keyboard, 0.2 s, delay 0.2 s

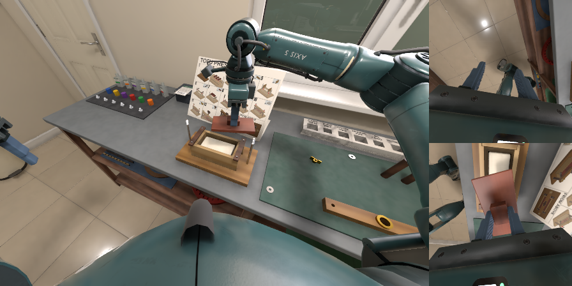R 61 272 369, 0 100 0, 10 0 100, 29. L -452 261 183, 1 100 0, 87 0 50, 60. Base. Camera 479, 0 72 69, 100 0 0

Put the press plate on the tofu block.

R> a16 f28 w3 e6 x29
